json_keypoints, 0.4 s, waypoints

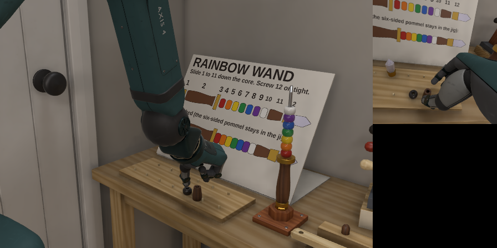R 606 -92 65, 36 34 -87, 69 -72 0, 17, tips 15 24 125, 15 69 126, 7 44 74. Camera -128 -325 434, 90 32 -31, 33 -94 0
{"arm": {"points": [562.9, -132.6, 168.7, 593.6, -78.1, 64.6, 619.3, -105.1, 64.7], "thumb": [15.3, 24.5, 124.8], "index": [15.0, 69.4, 125.7], "middle": [6.6, 44.0, 74.2]}}

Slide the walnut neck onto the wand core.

{"arm": {"points": [563.3, -125.8, 164.0, 594.2, -71.4, 60.0, 619.5, -97.9, 60.1], "thumb": [14.9, 24.1, 125.0], "index": [14.9, 68.7, 125.4], "middle": [6.6, 44.1, 74.3]}}
